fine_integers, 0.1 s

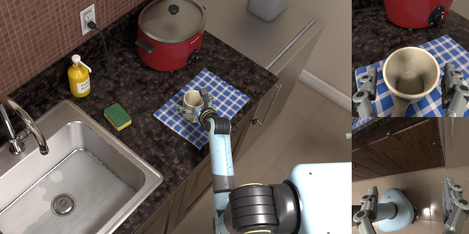R 482 -327 961, 27 69 -67, 67 -64 -39, 104. L 612 265 979, 83 22 -51, 25 -97 0, 104. Camera -331 534 2266, 56 -13 -82, -9 -99 9
48192,-32680,96142,-22828,-7674,-6936,10400,61175,26457,97926,-26072,-3377,-14761,10400

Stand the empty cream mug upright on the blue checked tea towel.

48174,-32660,96163,-22829,-7677,-6941,10400,60478,27046,101606,-25792,-4007,-14585,10400
